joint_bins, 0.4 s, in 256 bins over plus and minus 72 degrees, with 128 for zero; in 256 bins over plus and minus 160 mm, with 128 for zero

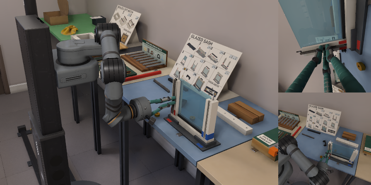R joints 17 93 94 109 40 100 7, 429 -257 121, 100 0 1, 1 -50 -86, 12. Torso joints 872. Base. Camera -292 -1225 769, 44 78 -45, 87 -49 1

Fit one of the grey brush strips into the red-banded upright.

128 128 129 127 128 128 128 0 128 128 128 128
